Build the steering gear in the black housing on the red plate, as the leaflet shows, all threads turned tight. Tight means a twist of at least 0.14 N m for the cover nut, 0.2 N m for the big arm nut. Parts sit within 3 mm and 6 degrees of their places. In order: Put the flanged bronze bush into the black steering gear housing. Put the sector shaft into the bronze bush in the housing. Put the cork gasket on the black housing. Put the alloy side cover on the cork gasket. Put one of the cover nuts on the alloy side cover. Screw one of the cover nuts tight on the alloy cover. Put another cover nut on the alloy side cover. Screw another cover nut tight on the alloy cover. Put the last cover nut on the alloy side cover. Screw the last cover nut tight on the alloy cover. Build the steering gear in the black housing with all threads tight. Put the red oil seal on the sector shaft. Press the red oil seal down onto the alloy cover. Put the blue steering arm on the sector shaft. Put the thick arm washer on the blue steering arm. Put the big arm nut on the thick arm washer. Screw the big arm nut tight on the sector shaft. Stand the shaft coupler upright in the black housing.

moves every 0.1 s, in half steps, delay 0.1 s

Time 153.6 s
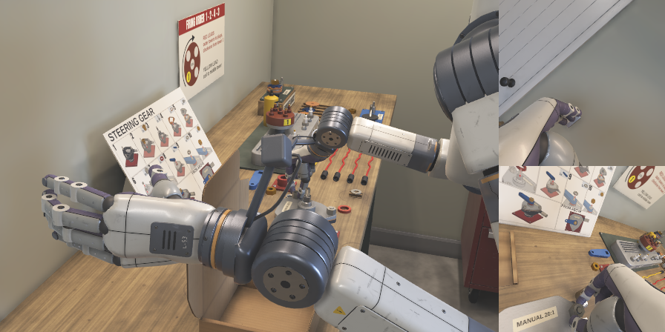C522 R532650574499600500455500589006t515532624i516562626m507545562r490543556l478542551e624614531 L462563395443497582582509557096t515512623i521394624m504394625r487393622l472396602e582604357

R501500498501512498500
R500500500500510500500
Rt502513496i502485495
Rt502512496i502486495
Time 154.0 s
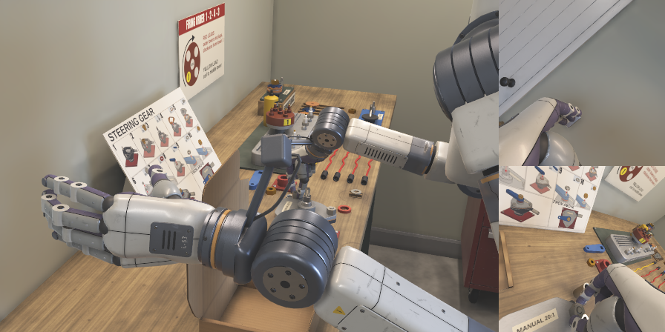C522 R532650574500600500462500592006t515532624i516562626m507545562r490543556l478542551e622615530 L462563395443497582582509557096t515512623i521394624m504394625r487393622l472396602e582604357

hold
Ri502487495
hold
R501498498500504500500
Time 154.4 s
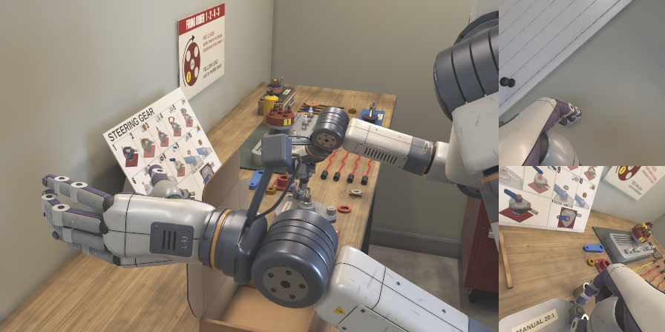C522 R532651574500600500462500592006t515532624i516562625m507545562r490543556l478542551e622615530 L462563395443497582582509557096t515512623i521394624m504394625r487393622l472396602e582604357

R501498498500512500500
R500498500500518500500
R500498500500520500500
R501498498500520500500
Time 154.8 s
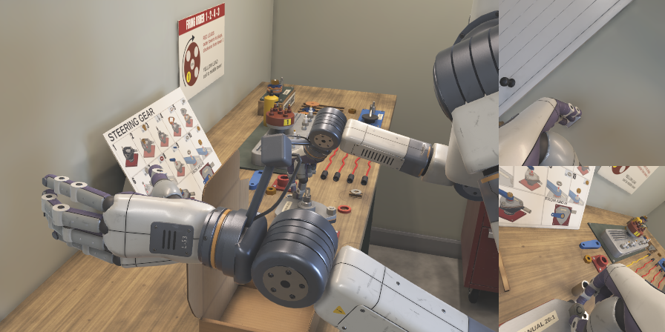C522 R532651574500600500472500596006t516532624i516562625m507545562r490543556l478542551e619616528 L462563395443497582582509557096t515512623i521394624m504394625r487393622l472396602e582604357

R501498498500518500500
R500498500500516500500
R500498500500514500500t501515495i502483494
R501498498500514500500t501512497i502487496
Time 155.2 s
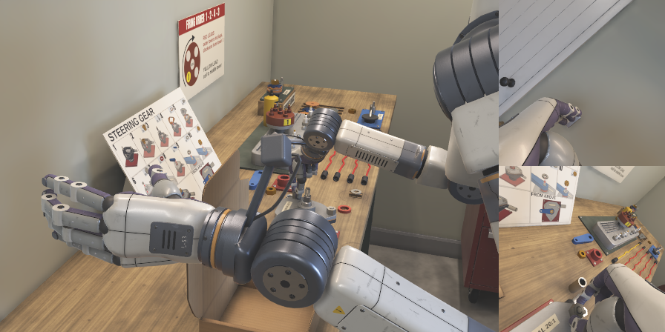C522 R532651574499600500483500599006t515532624i516562625m507545562r490543556l478542551e616616525 L462563395443497582582509557096t515512623i521394624m504394625r487393622l472396602e582604357

R501498498501512498500
R500498500501508498500t502515495i503484494
Rt501513496i502485495
Rt501512497i501486496
